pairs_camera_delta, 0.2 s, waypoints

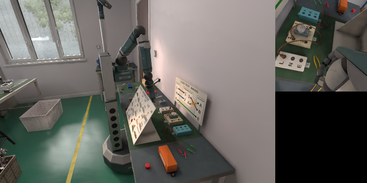R 160 78 1196, 33 57 75, -10 81 -57, 0, tips 18 41 106, 19 52 108, 7 44 66. Base. Camera 1491, -4 -91 -40

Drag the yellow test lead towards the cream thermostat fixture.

position x=+2 y=+51 z=-22 rotation rx=-0.3 ry=+0.0 rz=-0.2 grip=+1 thumb thumb_x=+0 thumb_y=+3 thumb_z=-2 index index_x=+1 index_y=-3 index_z=-2 middle middle_x=+0 middle_y=+0 middle_z=+0 | base forward=+0 left=+0 turn_left=-0.1
